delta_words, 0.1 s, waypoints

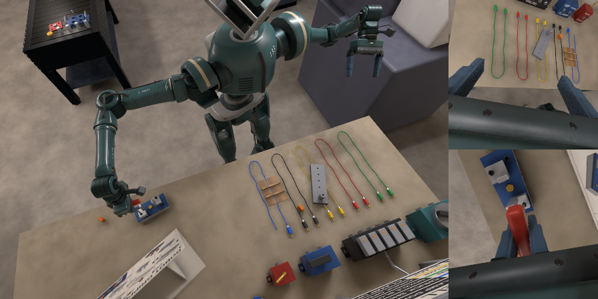R -412 877 265, 1 100 -1, 36 -1 -93, 16. L 487 704 718, -5 68 -73, -96 -23 -14, 110. Base. Camera 1025, -6 87 50, 100 7 0

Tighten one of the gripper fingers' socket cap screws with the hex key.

R left 1 up 1 ccw 29 close 16 L right 0 B500500500
